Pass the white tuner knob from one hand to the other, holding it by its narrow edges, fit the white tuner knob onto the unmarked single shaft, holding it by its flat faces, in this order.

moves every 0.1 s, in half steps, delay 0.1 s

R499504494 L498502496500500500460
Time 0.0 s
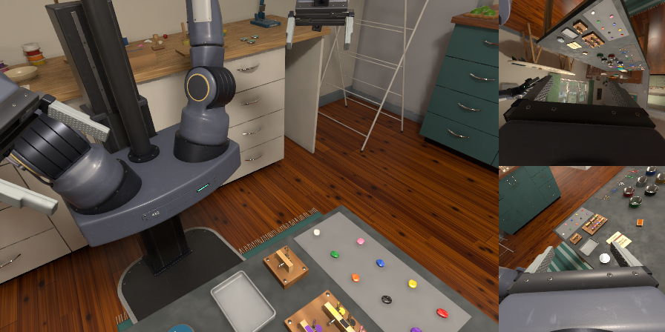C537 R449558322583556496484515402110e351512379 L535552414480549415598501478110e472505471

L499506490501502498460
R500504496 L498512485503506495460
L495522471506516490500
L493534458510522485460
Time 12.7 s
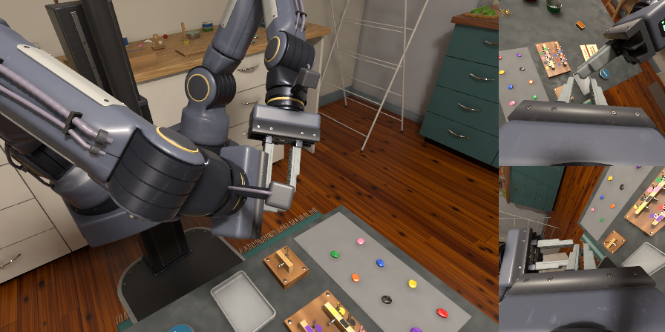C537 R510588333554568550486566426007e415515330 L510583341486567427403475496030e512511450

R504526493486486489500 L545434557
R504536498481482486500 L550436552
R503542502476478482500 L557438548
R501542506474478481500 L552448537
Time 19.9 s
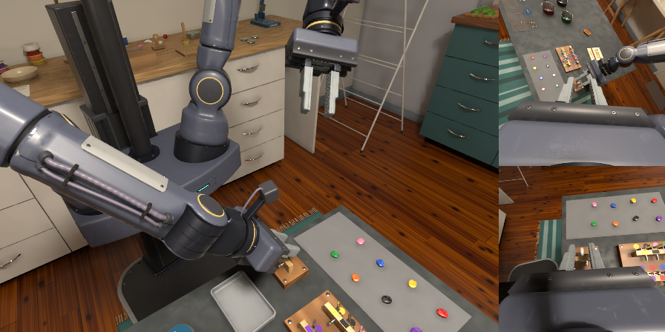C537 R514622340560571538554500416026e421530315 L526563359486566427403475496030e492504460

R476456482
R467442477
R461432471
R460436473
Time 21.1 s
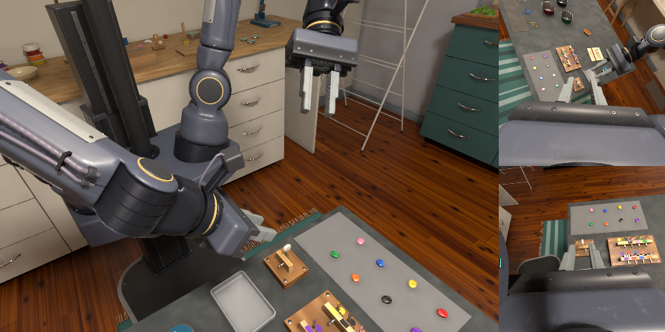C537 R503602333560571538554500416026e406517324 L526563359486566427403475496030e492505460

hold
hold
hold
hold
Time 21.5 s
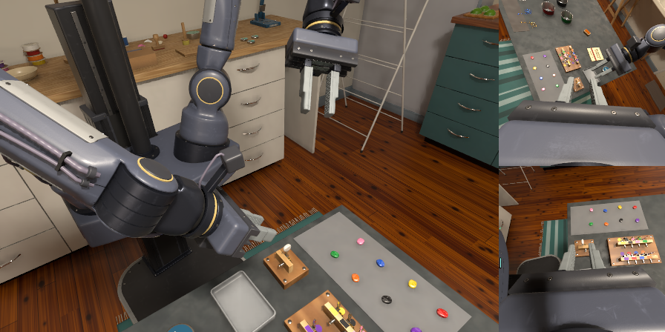C537 R503602333560570538554500416026e406517324 L526563359486566427403475496030e492505460

done
